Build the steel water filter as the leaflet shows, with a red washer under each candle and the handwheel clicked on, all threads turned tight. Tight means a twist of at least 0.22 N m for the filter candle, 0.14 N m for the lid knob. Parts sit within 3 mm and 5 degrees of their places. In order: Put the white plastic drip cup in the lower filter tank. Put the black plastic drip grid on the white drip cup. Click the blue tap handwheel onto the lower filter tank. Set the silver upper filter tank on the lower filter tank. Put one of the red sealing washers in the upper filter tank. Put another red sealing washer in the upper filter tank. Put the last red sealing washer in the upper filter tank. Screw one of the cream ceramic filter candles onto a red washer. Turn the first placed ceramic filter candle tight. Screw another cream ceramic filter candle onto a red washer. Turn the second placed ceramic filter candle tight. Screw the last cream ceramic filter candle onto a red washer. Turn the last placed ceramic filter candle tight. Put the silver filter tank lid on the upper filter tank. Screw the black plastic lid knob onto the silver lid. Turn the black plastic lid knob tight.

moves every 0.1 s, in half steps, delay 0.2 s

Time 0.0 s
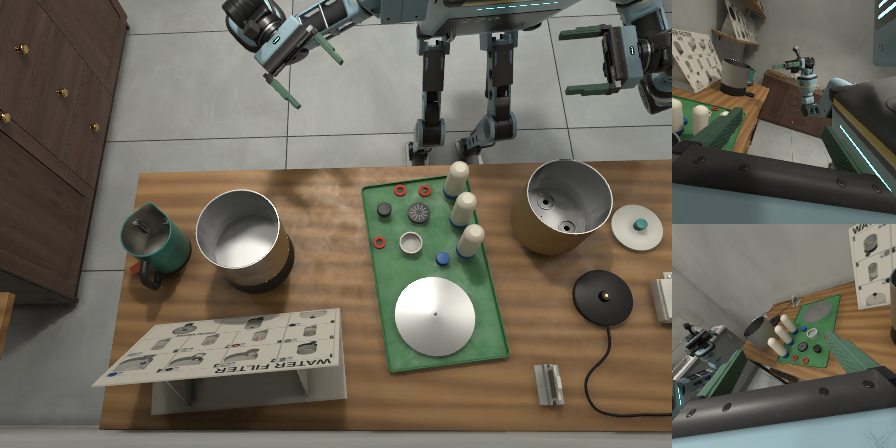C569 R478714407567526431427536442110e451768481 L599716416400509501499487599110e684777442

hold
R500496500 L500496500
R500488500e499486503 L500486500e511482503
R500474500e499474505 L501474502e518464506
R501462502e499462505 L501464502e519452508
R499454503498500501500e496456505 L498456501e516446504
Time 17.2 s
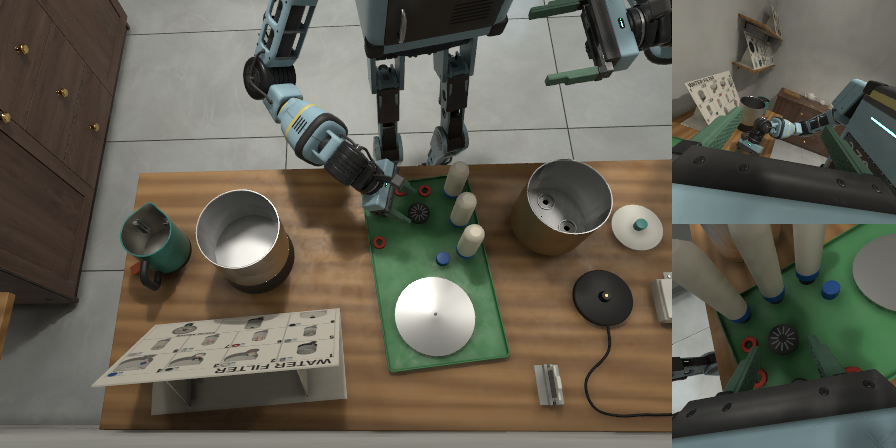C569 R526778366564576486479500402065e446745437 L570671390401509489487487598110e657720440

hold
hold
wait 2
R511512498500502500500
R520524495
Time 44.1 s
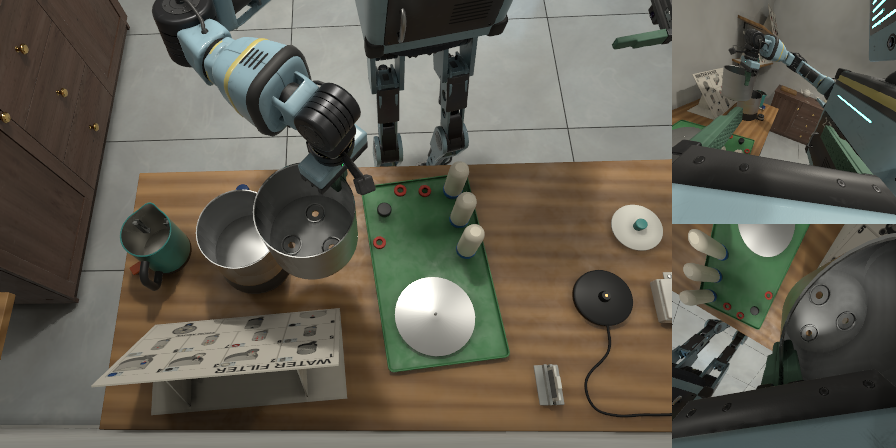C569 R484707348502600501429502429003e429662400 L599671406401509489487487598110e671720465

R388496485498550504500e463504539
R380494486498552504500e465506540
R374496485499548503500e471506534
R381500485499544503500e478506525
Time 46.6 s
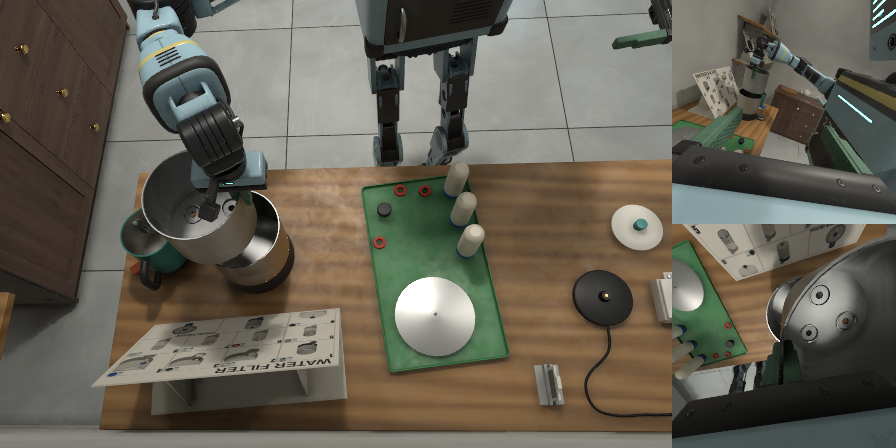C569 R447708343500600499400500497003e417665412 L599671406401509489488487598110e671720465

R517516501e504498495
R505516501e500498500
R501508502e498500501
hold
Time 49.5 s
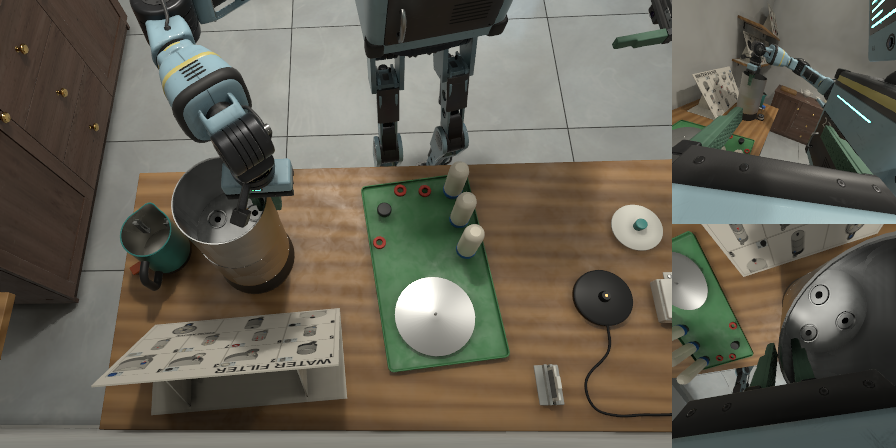C569 R455716343500600499400500497021e418667410 L599671406401509489488487598110e671720464

hold
R500474500
R502446499500498500500
R507428500500496500500
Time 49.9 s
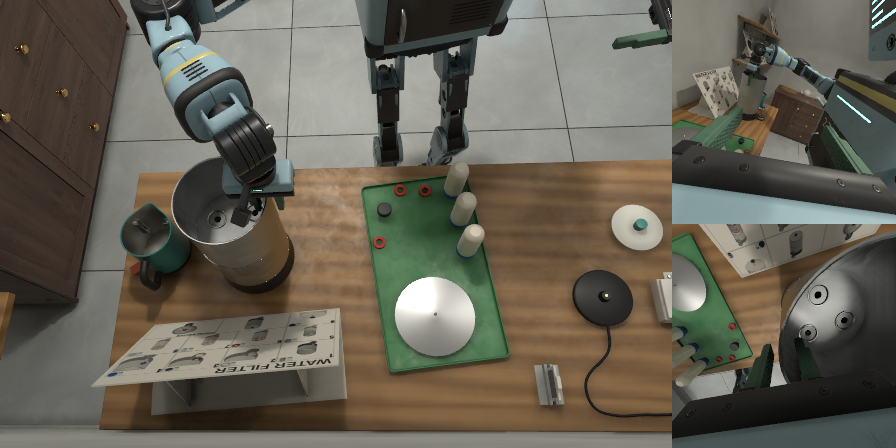C569 R454716343499600499400499497031e418667410 L599671406401509489488487598110e671720464

R514432503500494500500
R533462508499480498500
R555500514497466495503
R580532520498450492500
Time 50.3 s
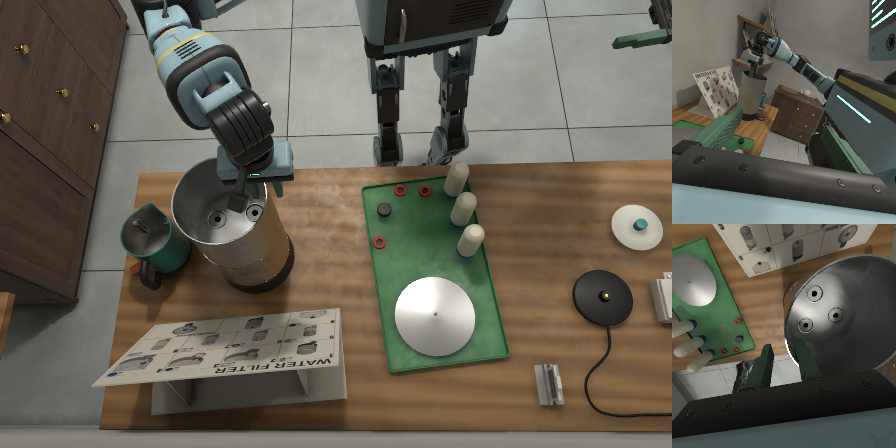C569 R457702343500600498400500493031e419663409 L599671406401509489488487598110e671720464

R599546525495440491504e512510486
R607556527493434492500e516512481
R606558529493430492500e521516476
R600568531493426492500e522524475
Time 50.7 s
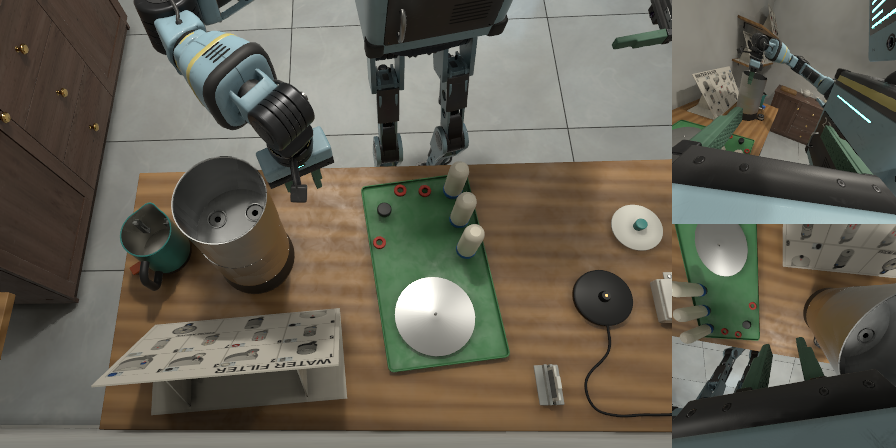C569 R475709348505600496411503455035e421664407 L599671406401509489488487598110e671720464

R592574533493422492504e524528474
R583584534493418492500e525532476
R573594536496416493500
R567594537496414493500
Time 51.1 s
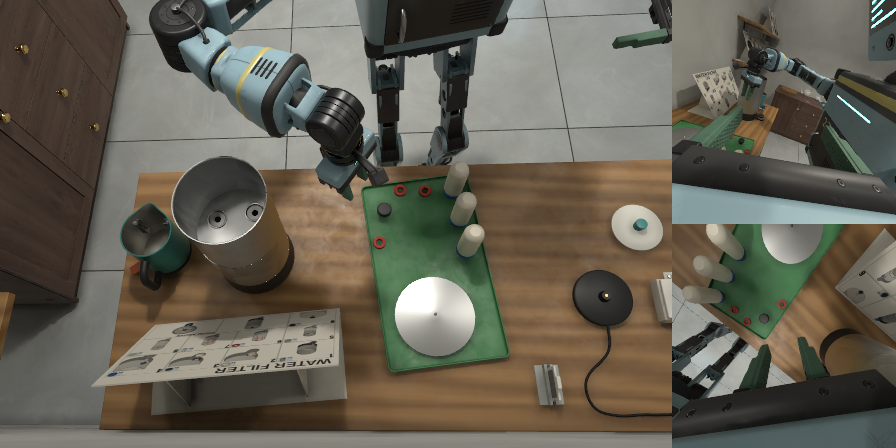C569 R494721353511599495442503418039e426668402 L599671406401509489488487598110e671720464

R561600540497414495500
R560598541499418494500
R559594539500422493503
R560594541503424493500e554544474
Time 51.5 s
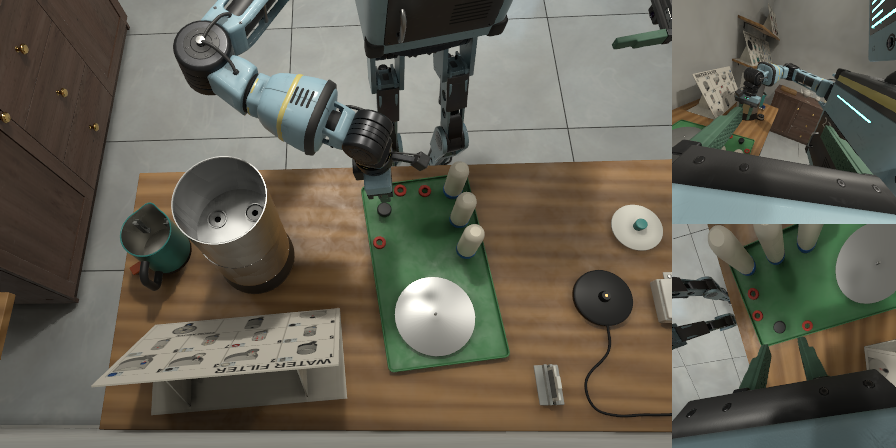C569 R510745362516599503510501401039e433678396 L599671406401509489487487598110e671720464

R561592543503426493500e562544475
R560588541505430492500
R556586539505436490500
R545566531504448491500
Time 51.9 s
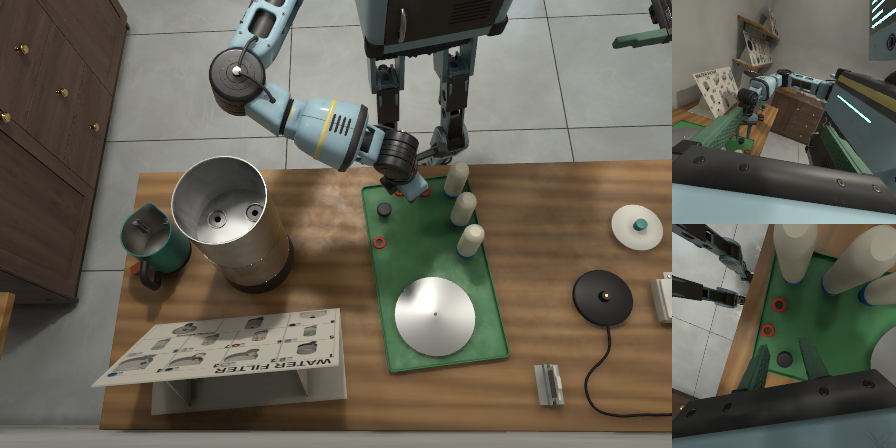C569 R523766371516598515562502422042e445688391 L599671406401509489487487598110e671720464

R530544522503464493500
R515522510502482496500
hold
R500500500
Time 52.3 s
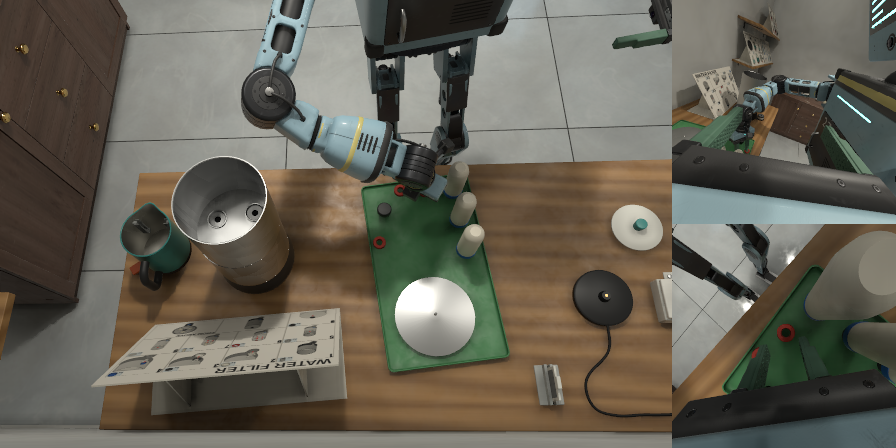C569 R532778377514596523585500447042e456698388 L599671406401509489488487598110e671720464

hold
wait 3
R503512501
R505526501
R507528503
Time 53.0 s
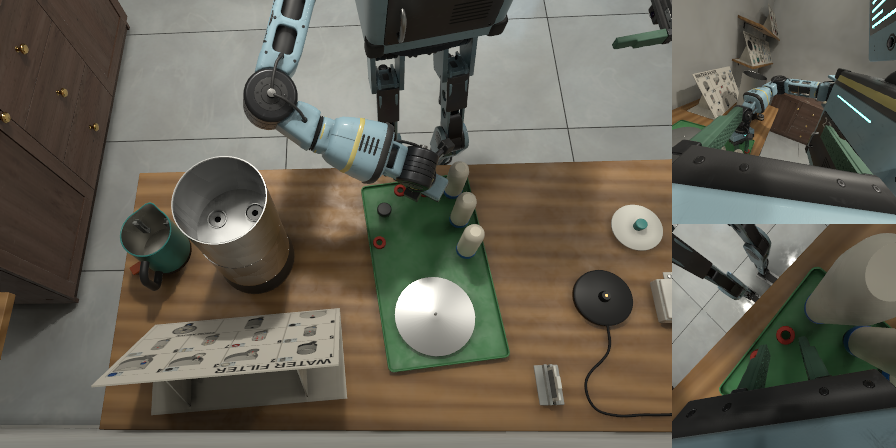C569 R532779377514596524585500448042e457698388 L599671406401509489488487598110e671720465

R505522501
R505520504
R503518505
R501510502
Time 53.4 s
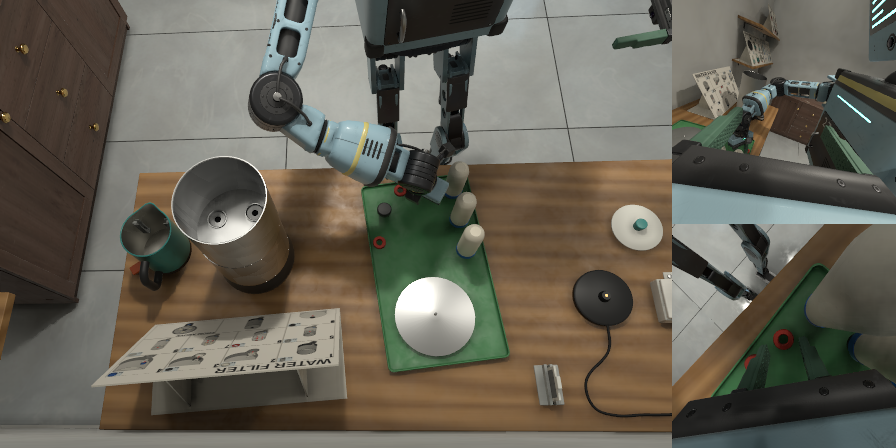C569 R533783378514596524585500448042e459701389 L599671406401509489488487598110e671720464

hold
R500500500499500498500
R500500500499500498496
hold
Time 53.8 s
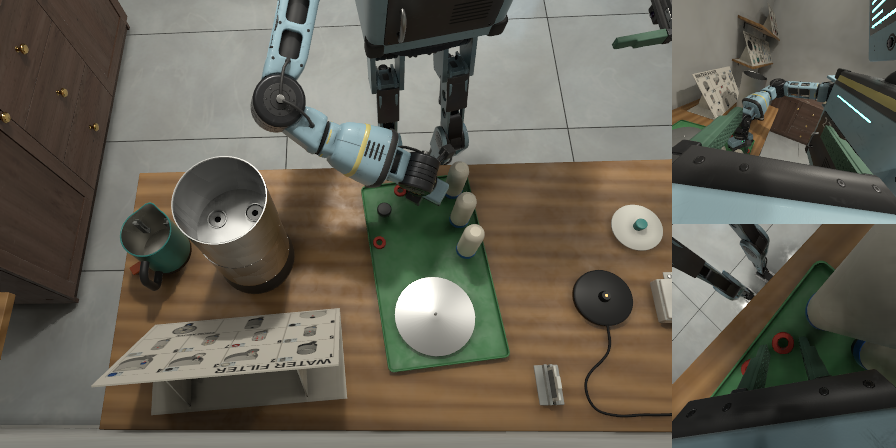C569 R533786378514596524585500448042e460703389 L599671406401509489488487598110e671720464

R500500500500500500496
R500500500500500500496
hold
R500500500500500500496
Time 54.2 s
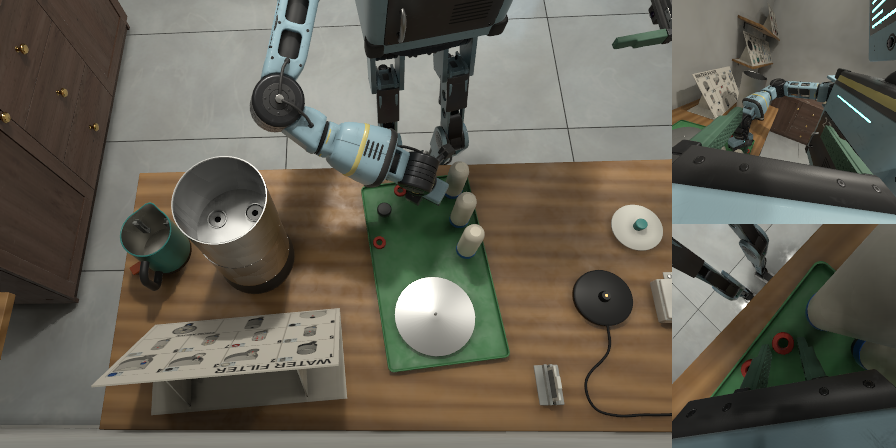C569 R533786378515596523585499448037e459703389 L599671406401509489488487598110e671720464

hold
R500500500500500500496
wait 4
R496474498498502501500
R488444496498504501500
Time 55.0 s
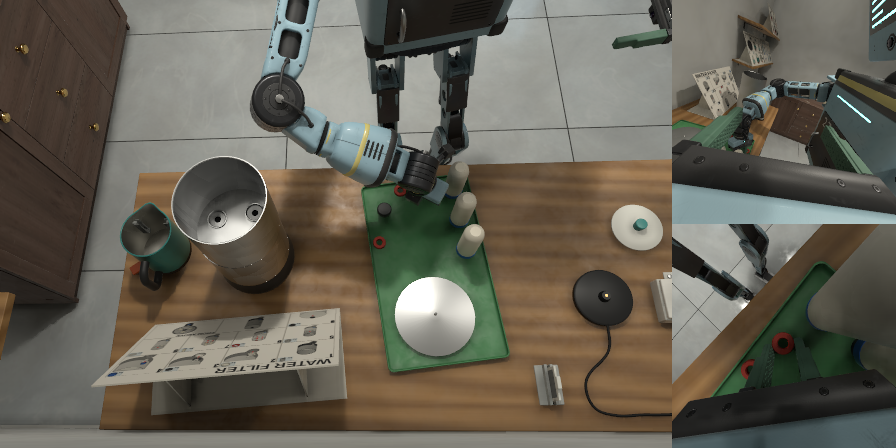C569 R533786378515596523585499448029e459703389 L599671406401509489488487598110e671720464

R468418486494512501500
R446408481490520503500e434436507
R433400475486526504500
R431398474486528504500
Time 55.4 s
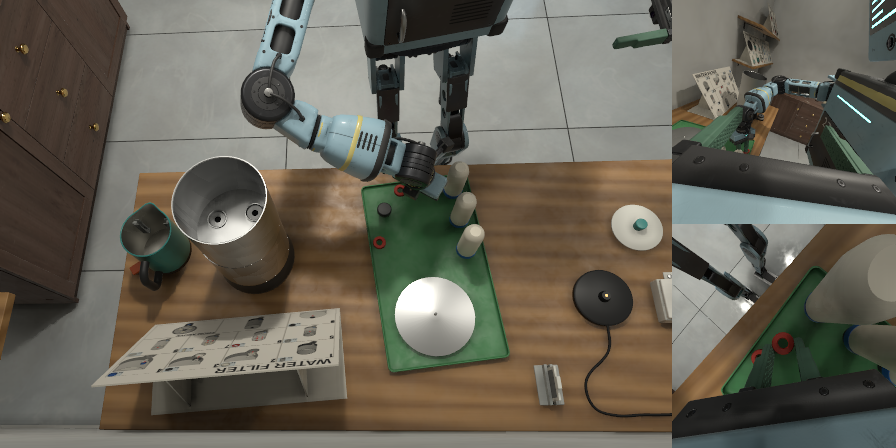C569 R532779378515597521584499445029e454697389 L599671406401509489488487598110e671720464

R430398472488530503500
R430400472489532502500
R429400468489540502500
R429400463490550503500
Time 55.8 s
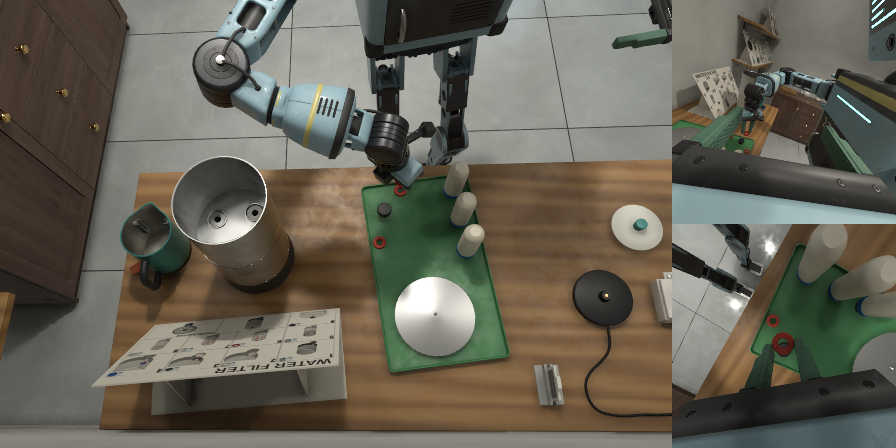C569 R516754372516598506569493428029e437683394 L599671406401509489488487598110e671720464

R427404460492560502500
R428406457491570501500e458458539
R425406454492582498500e466460537
R423408450493590497500
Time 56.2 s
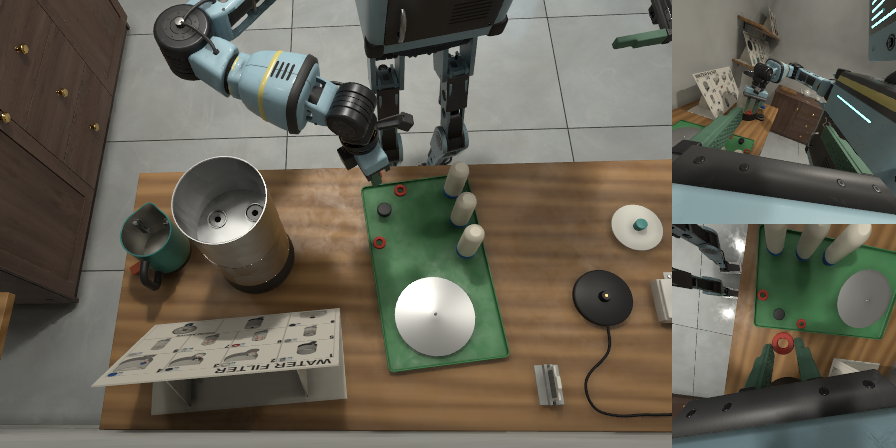C569 R502735365516599495545488411029e424674403 L599671406401509489488487598110e671720464

R424412448493594492500
R422418449494596490500
R413426452496594489500
R401436457497590488500
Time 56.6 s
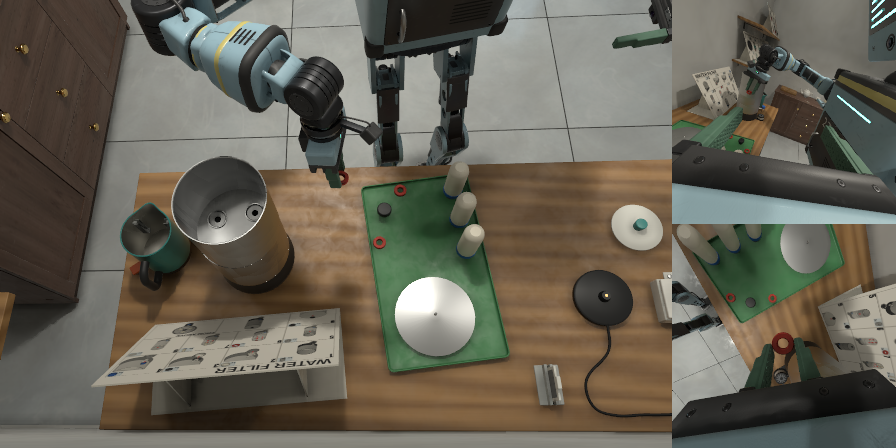C569 R486714355510598481484483403029e418667411 L599671406401509489488487598110e671720464

R391454463503582489500e484488524
R385468469508572493500e488490519
R382484475511562496500e493494511
R385502480512554497500
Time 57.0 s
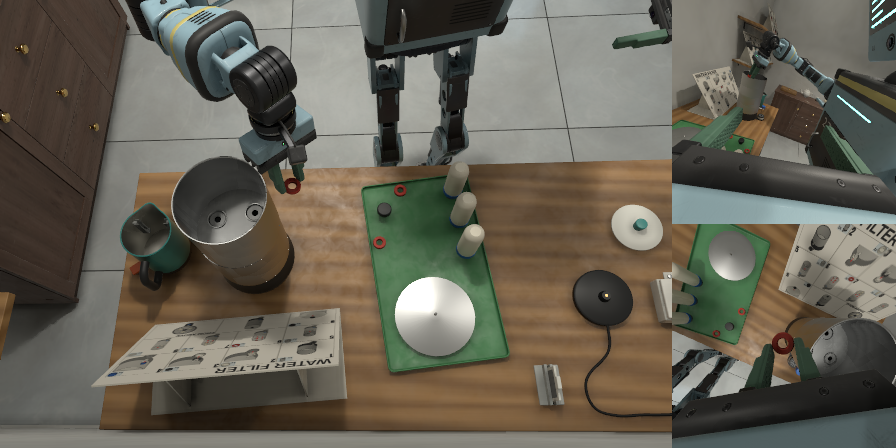C569 R463698345503597475420487441029e414664416 L599671406401509489488487598110e671720464

R405530482507542496500
R431556483501530495500
R463576485497518495500
R487586489492508495500
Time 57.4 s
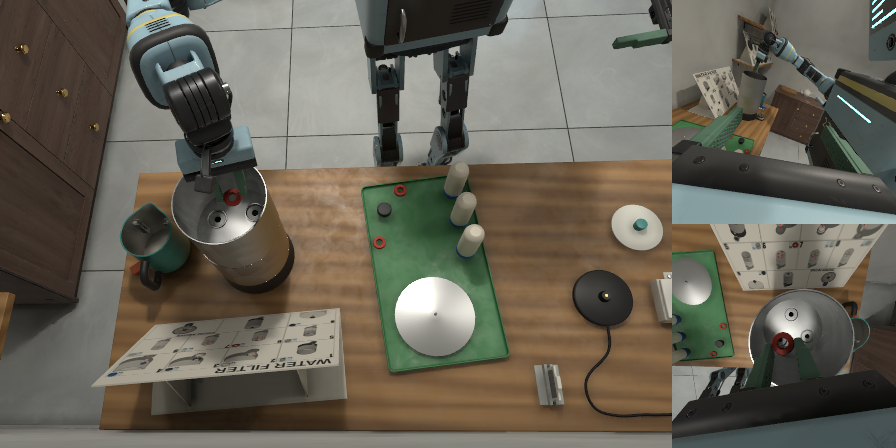C569 R439699340498598482403494477029e412665418 L599671406401509489487487598110e671720464

R499590491490500495500
R502588492489498493500
R503574493491498493500
R504556495492498495500
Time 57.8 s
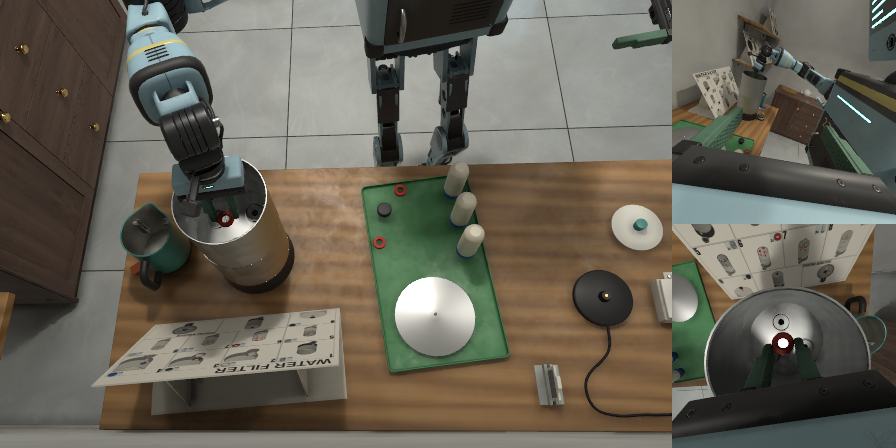C569 R434717338500598478401497485029e409671422 L599671406401509489487487598110e671720464

R503530498
R502510499
R500500500
hold
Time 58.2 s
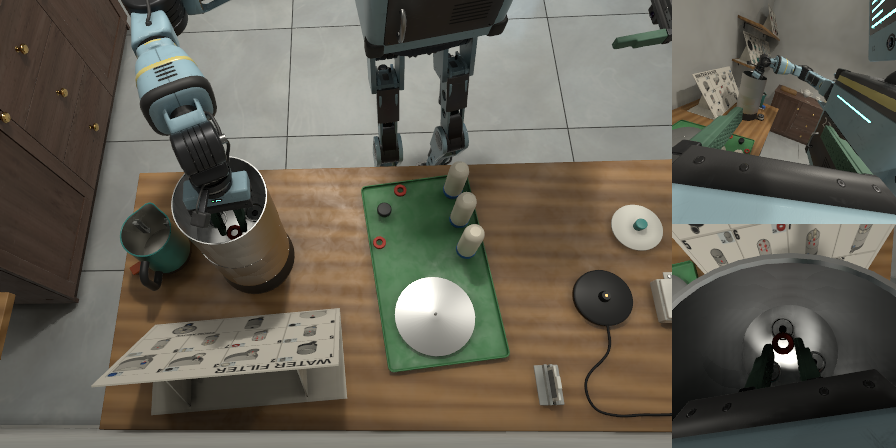C569 R435729336504596473401499484029e408674424 L599671406401509489487487598110e671720464

hold
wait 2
R502512487
R503524477
R502526480
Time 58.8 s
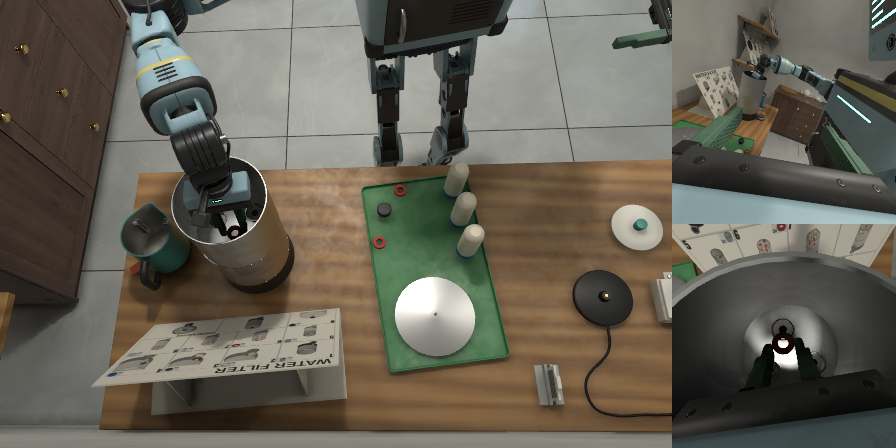C569 R435729336504596473401499484029e408674424 L599671406401509489488487598110e671720464

R500520488
R501516495
R501516497
hold
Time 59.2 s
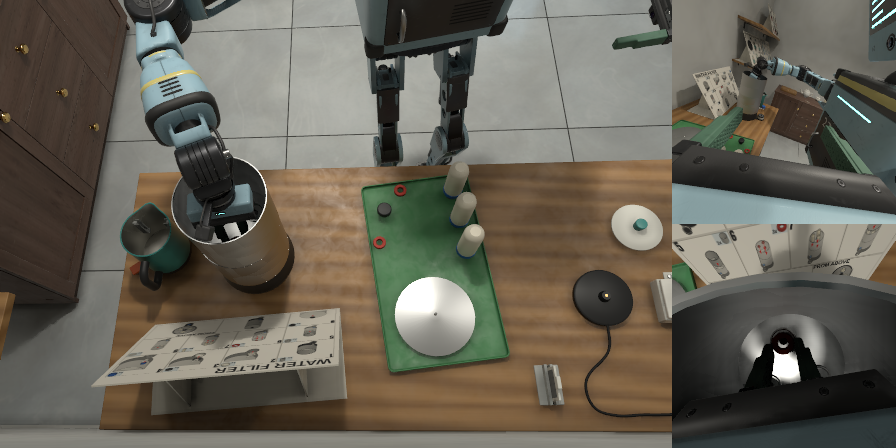C569 R435734333504596473401499484029e410675420 L599671406401509489488487598110e671720464

hold
hold
R501500502499500498510
R500500500499500498509
hold
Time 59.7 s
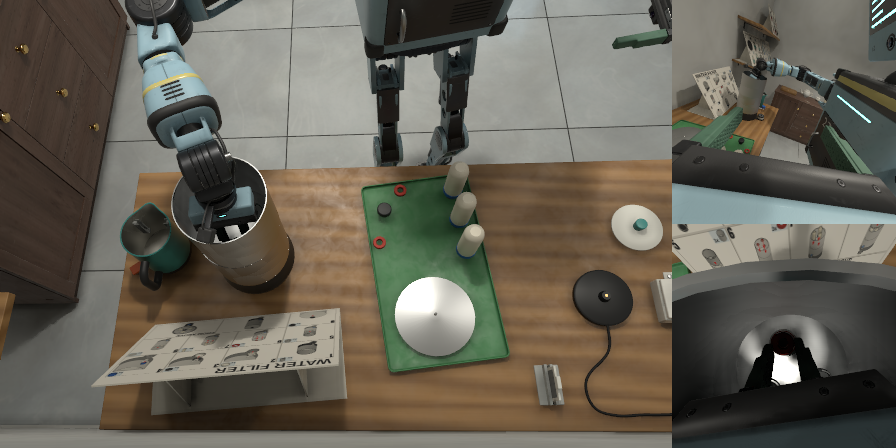C569 R435736332503596473401499484029e410676420 L599671406401509489488487598110e671720464

R500500500
Re501492497
hold
hold
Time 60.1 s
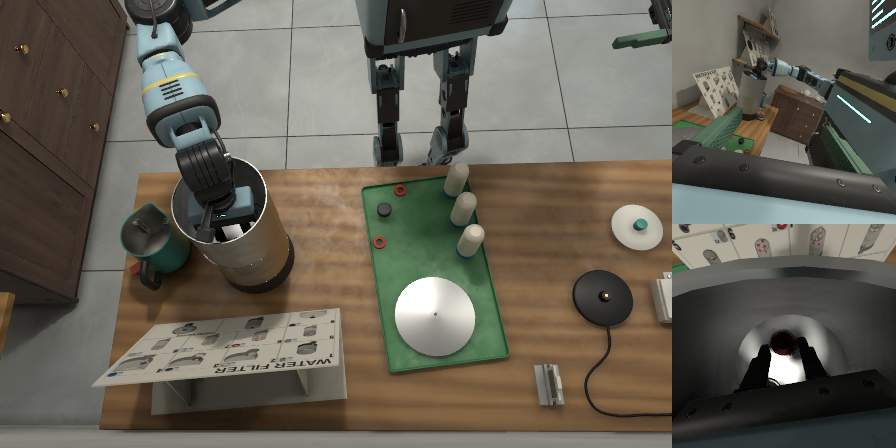C569 R435736332504596473401500484038e410676420 L599671406401509489488487598110e671720464

hold
hold
R497474511
R496442524501502502500
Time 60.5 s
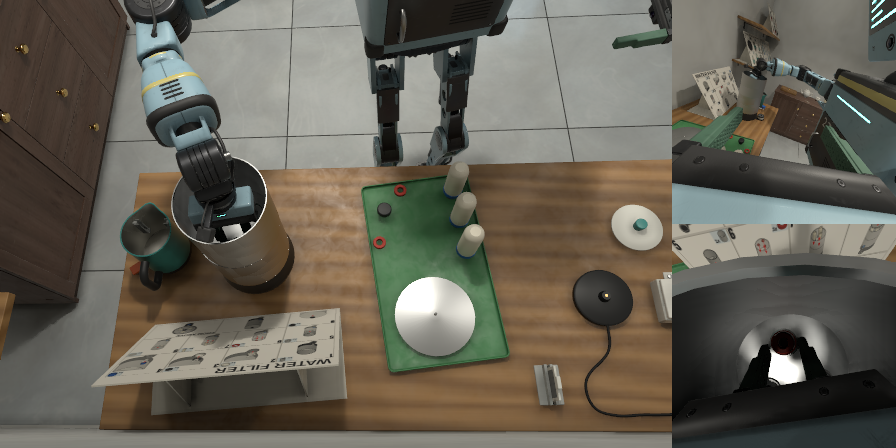C569 R435736332504596473401500484038e410675420 L599671406401509489488487598110e671720464

R493408527505502504500
R494390525509500507500
R498378515512502509500
R506380506513504511500
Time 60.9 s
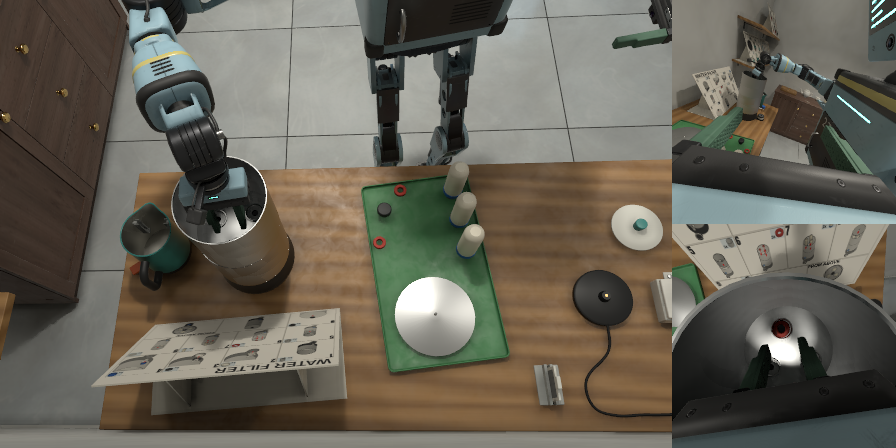C569 R434725336503596474401499485038e408673423 L599671406401509489488487598110e671720464

R530396491508508509500
R558420479497514507500e534462459
R590456467483522503500
R611488459474528499500
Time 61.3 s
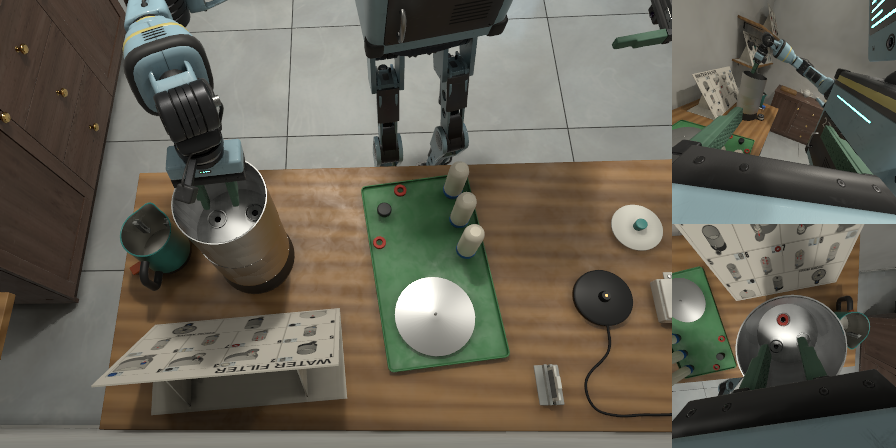C569 R437700338497598481401494488038e412666418 L599671406401509489488487598110e671720464

R615526466475536494500
R607556480479544492500
R590584497486552492500
R575602508491554489503e532524464
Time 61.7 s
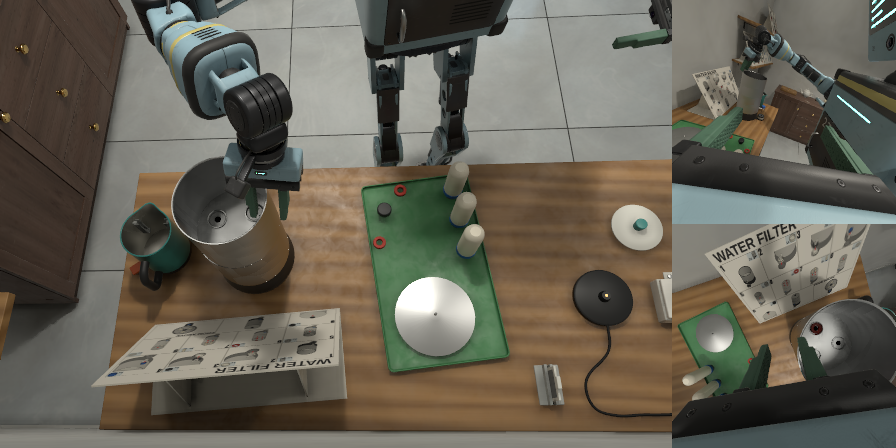C569 R458696331491594468401494510038e420662409 L599671406401509489488487598110e671720464

R567610514493556488500e535528465
R565610515492556491500
R565608515492554491500
R566612516492554491500
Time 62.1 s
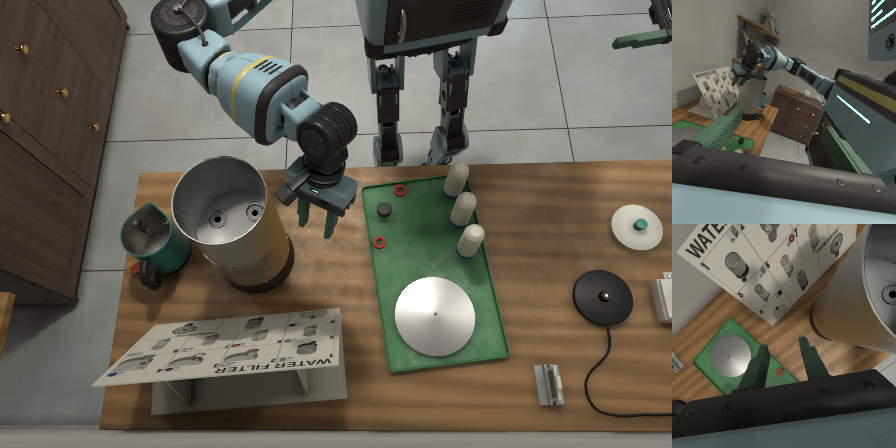C569 R477720331482592465415503552041e427668401 L599671406401509489488487598110e671720464

R563610520494554490500
R561610524498552492500e565552465
R558610530501550495500e570554469
R557610533507546496500e572560476
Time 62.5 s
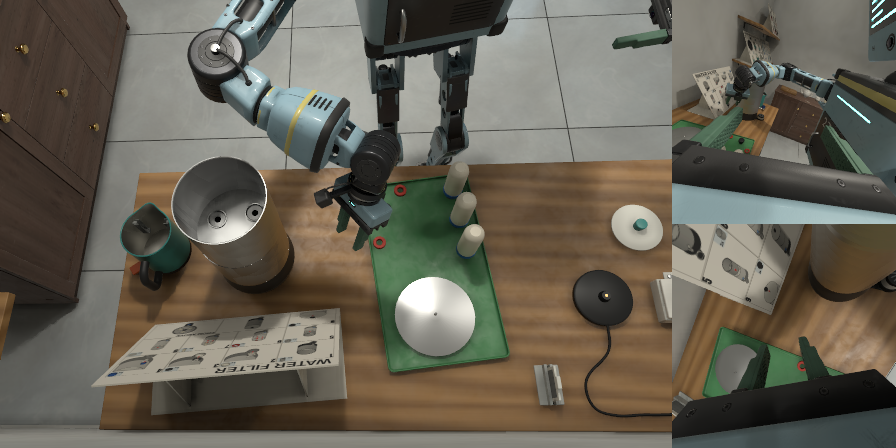C569 R489741335475592468438510578041e439678392 L599671406401509489487487598110e671720464

R553608538512544497500e571564483
R548602541513540499500e571562490
R538580536512530500500
R525554527512520500500
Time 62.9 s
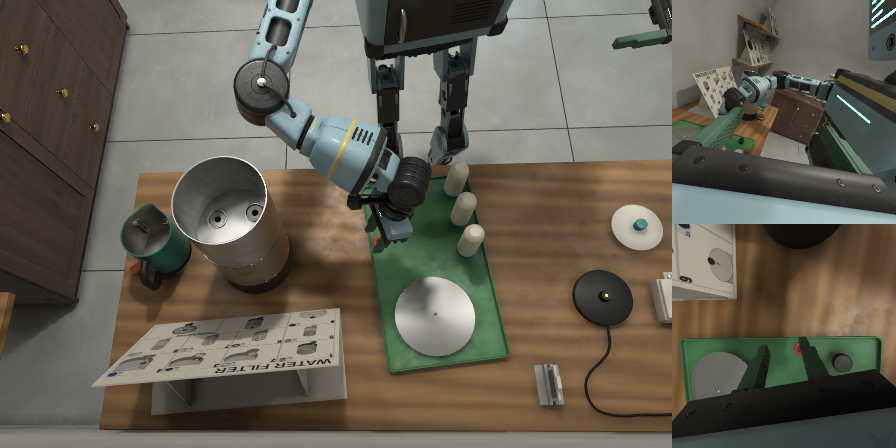C569 R503768343468594485474506596041e455691387 L599671406401509489488487598110e671720464

R513528513507510500500
hold
R500500500
hold
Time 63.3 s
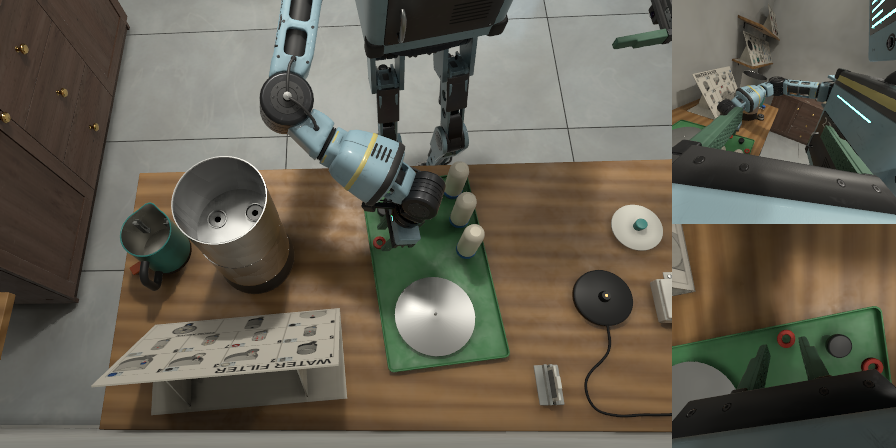C569 R508778347466594495486500599041e464699387 L599671406401509489488487598110e671720464

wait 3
R494512501
R485526502
R485530502
R490522499
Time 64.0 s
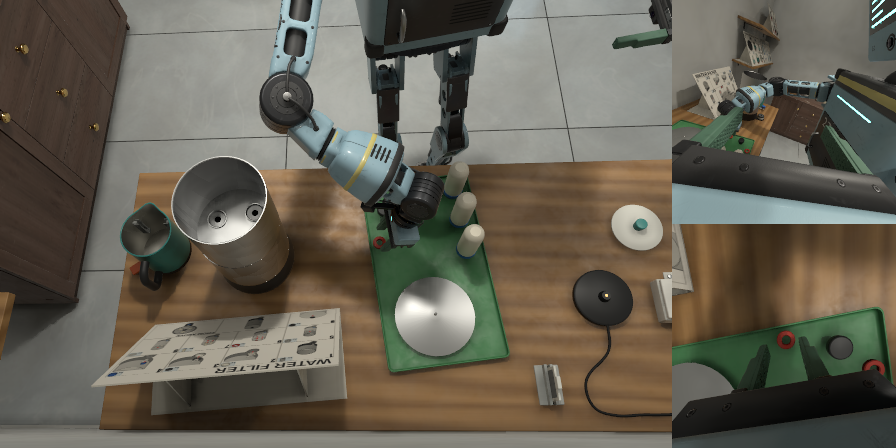C569 R507779348466594495486500599041e464700387 L599671406401509489488487598110e671720464

R493518500
R495518499
R496512500
hold
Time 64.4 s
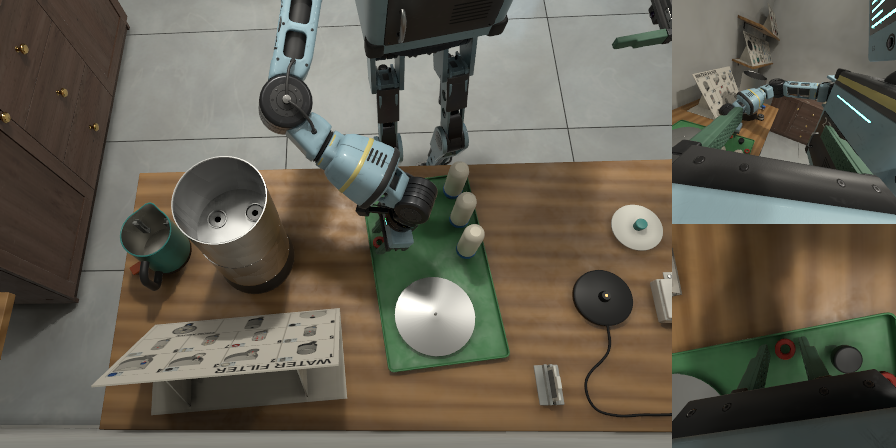C569 R504784348466594495486500599041e463702388 L599671406401509489488487598110e671720464

hold
R502500499500500500496
hold
R500500500
R500498500500500500496
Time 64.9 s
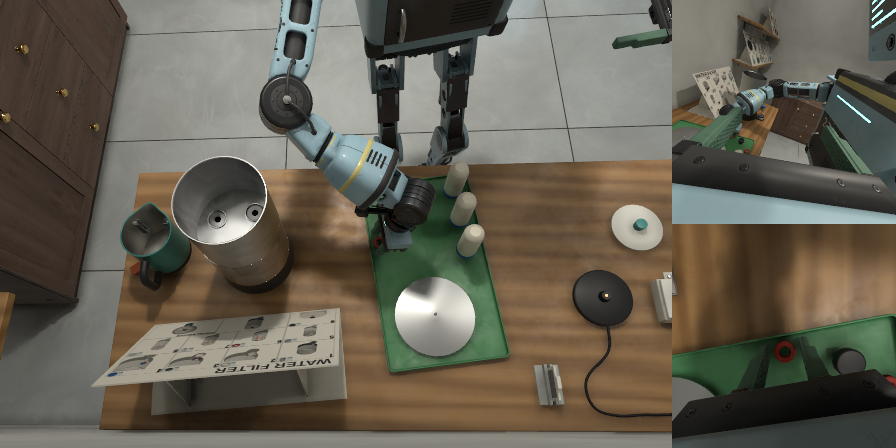C569 R504785348466594495486500599041e463703388 L599671406401509489488487598110e671720464

hold
R500500500500500500496
hold
R500500500500500500496
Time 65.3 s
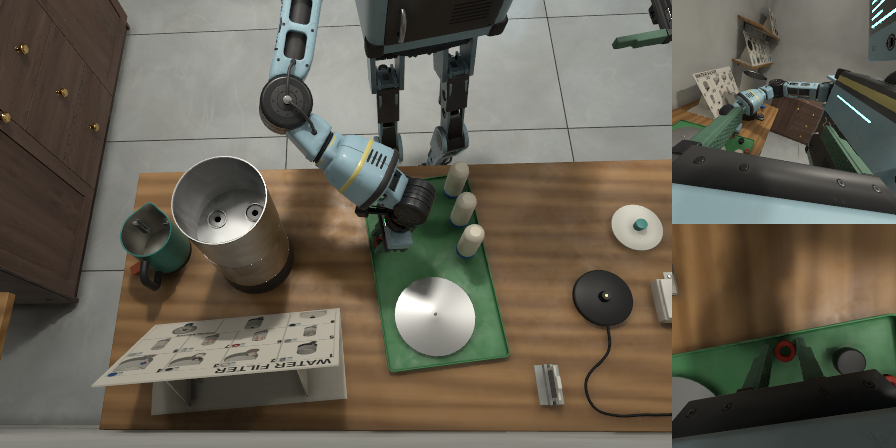C569 R504785347466594495486500599033e463703388 L599671406401509489488487598110e671720464

hold
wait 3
R497474499500496500500
R495446499500488500500
R490424495502464499500
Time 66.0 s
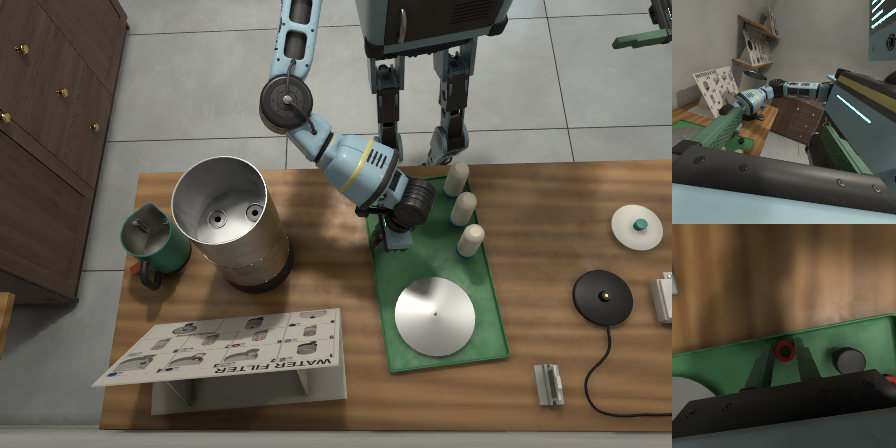C569 R504785348466594495485500599029e463703388 L599671406401509489488487598110e671720464

R482416494504438502500
R476404491503418505500
R473398490505410509500e436426510
R468396489506408513500e439424516
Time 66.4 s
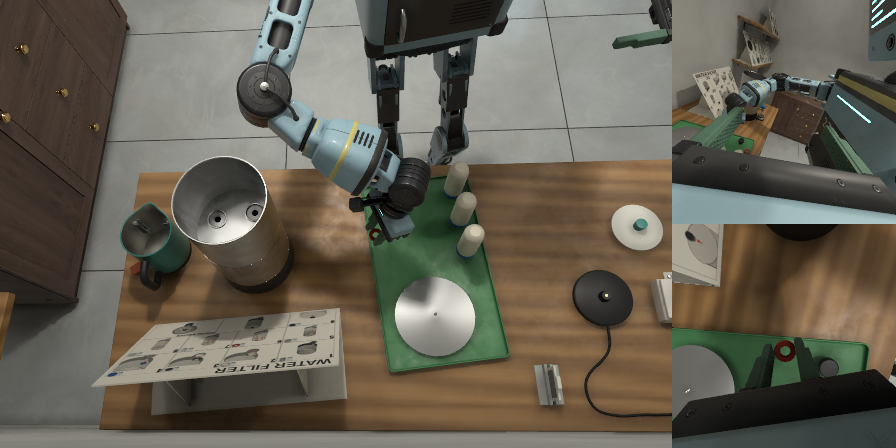C569 R501768346469594485453499588029e455694388 L599671406401509489488487598110e671720464

R463396489508406516500
R458396488511408519500
R453400488515410521500
R449404489516412523500
